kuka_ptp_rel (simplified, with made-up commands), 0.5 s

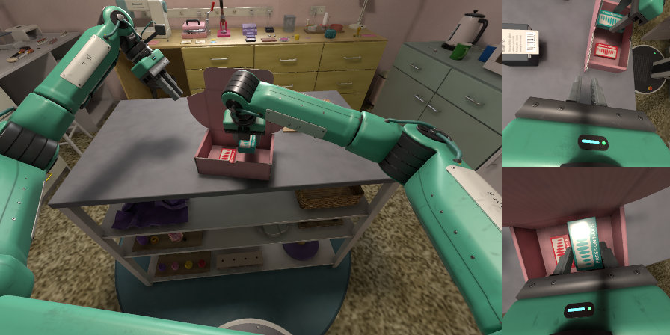R joints 83 5 -79 84 -119 94 74, 634 81 892, 37 -1 -93, 0 -100 1, 52. L joints 80 41 -52 63 -79 101 -64, 705 312 998, 1 -55 -83, -100 -1 0, 19. Torso joints 504. Base. Head 7 46. Camera 116 5 1300, 70 9 -71, 12 -99 0

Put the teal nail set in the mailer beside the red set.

R: PTP_REL {A1 -4.18, A2 0.26, A3 -3.25, A4 -0.44, A5 -3.62, A6 -4.18, A7 0.97}
R: GRIP(50.4)
L: PTP_REL {A1 -0.03, A2 0.05, A3 0.02, A4 0.10, A5 0.02, A6 -0.02, A7 0.04}
